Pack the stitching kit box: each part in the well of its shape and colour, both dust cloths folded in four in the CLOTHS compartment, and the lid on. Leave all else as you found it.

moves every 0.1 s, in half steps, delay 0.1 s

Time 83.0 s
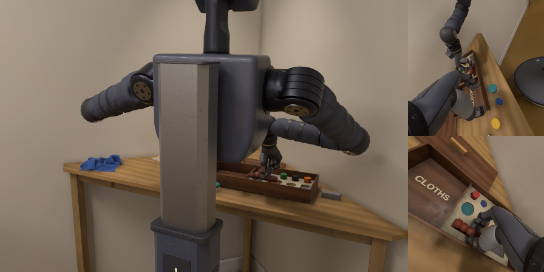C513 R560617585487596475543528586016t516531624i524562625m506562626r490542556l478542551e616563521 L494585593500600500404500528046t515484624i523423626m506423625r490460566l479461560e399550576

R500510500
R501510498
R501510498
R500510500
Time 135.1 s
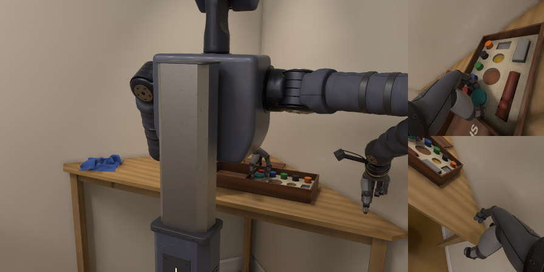C513 R625610506500600500544500590071t515504624i524590625m506590625r490541566l479539560e617516418 L558621603500600500410500456045t515484624i524424626m506424625r490458559l478461554e460587576

Lr500500504l501500502
Lr500500502l501500502
Lr500500502
Lr500500502l500500502
hold
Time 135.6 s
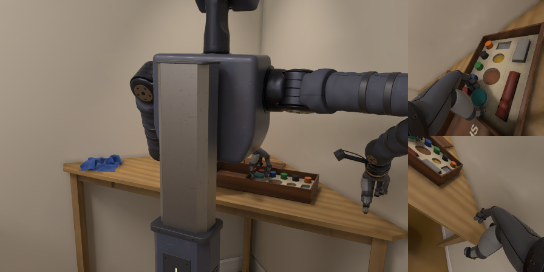C513 R625610506500600500544500590071t515504624i524590625m506590625r490541566l479539560e617516418 L558621603500600500410500456045t515483624i524424626m506424625r490459565l478460558e460587576

L500494500r500501501
L500484500r500501501l501500501
L498468499
L496456499
L487454501
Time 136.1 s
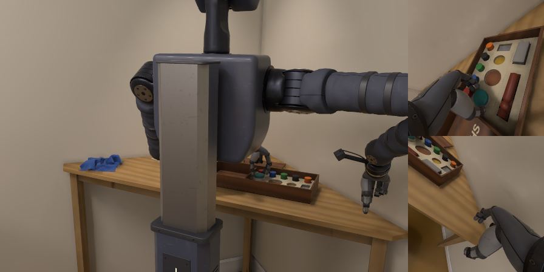C513 R625610506500600500544500590071t515504624i524590625m506590625r490541566l479539560e617516418 L558616603500600500410500456045t515483624i524424626m506424625r490460566l479461559e460586578

L476462503i500499500m500499500
L459474503498498499500
L443486504t500501500
L436496503
